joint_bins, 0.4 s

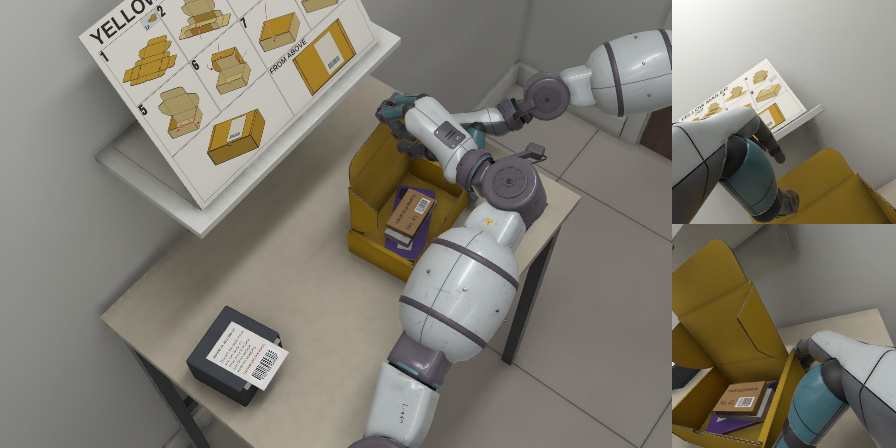R joints 123 54 -103 97 127 -16 22, 824 -100 38, -12 81 -57, 99 15 0, 119, tips 21 -21 147, 30 137 149, 6 131 154. L joints 112 32 -67 117 5 -84 69, 843 4 270, 72 0 -70, -70 2 -72, 27, tips 22 -25 153, 22 -91 154, 9 -55 93. Torso joints 284. Base. Camera 323 661 1338, 38 -37 -85, -75 -66 -5

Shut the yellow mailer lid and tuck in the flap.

128 128 128 128 128 128 128 255 128 128 128 128 128 128 128 128 128 122 126 126 118 121 137 130 58 128 128 128 128 128 128 128 128 128 128 128 128 128
